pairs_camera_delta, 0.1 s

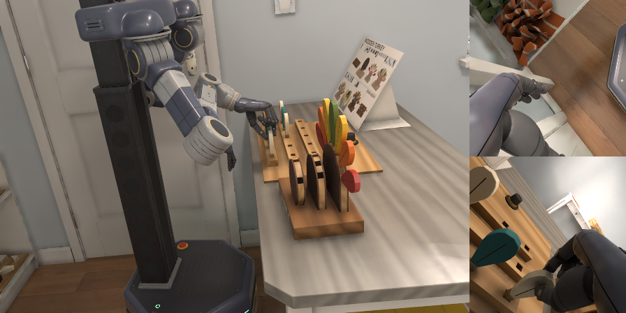R 107 -70 1251, 43 90 11, 90 -42 -7, 3, tips 15 33 125, 16 58 126, 6 44 75, -10 40 66, -21 39 60. L -74 33 1835, -32 85 43, -94 -35 -2, 96, tips 15 12 123, 21 -106 124, 4 -106 125, -13 -107 122, -28 -104 102. Base. Camera 1310, -11 -91 -40

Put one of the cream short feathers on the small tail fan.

R: position x=+0 y=-1 z=+0 grip=-3 thumb thumb_x=+1 thumb_y=+8 thumb_z=-3 index index_x=+1 index_y=-9 index_z=-4 middle middle_x=+0 middle_y=+0 middle_z=-2 ring ring_x=+0 ring_y=+0 ring_z=-2 little little_x=+0 little_y=+0 little_z=-2 | L: position x=+0 y=+0 z=+0 | base forward=+0 left=+0 turn_left=+0.0
